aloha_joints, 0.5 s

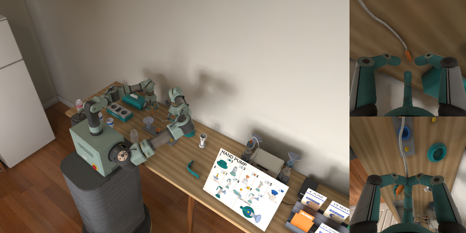R joints 115 28 -106 87 -102 106 -122, 534 -147 225, 1 0 -100, 81 -58 1, 0, tips 0 -11 133, 6 4 133, -4 4 134. L joints 83 23 -77 55 -137 110 155, 660 210 66, 6 -2 -100, -93 36 -7, 34, tips 0 25 133, 22 -12 133, -22 -12 133. Torso joints 363. Base. Camera -495 -1012 1468, 57 48 -67, 66 -75 1
[1.446, 0.403, -1.348, 0.963, -2.399, 1.917, 2.697, 0.24, 0.000, 0.025, 0.133, 0.022, -0.012, 0.133, -0.022, -0.012, 0.133, 2.012, 0.485, -1.845, 1.527, -1.782, 1.856, -2.126, 0.00, 0.000, -0.011, 0.133, 0.006, 0.004, 0.133, -0.004, 0.004, 0.134, 0.363, 0.000, 0.000, 0.000]

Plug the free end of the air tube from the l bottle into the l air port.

[1.402, 0.311, -1.382, 0.791, -2.371, 1.860, 2.513, 0.24, 0.000, 0.025, 0.133, 0.022, -0.013, 0.133, -0.022, -0.012, 0.133, 2.012, 0.485, -1.845, 1.526, -1.781, 1.856, -2.127, 0.02, 0.000, 0.002, 0.123, -0.011, -0.006, 0.118, 0.013, -0.007, 0.117, 0.363, 0.000, 0.000, 0.000]
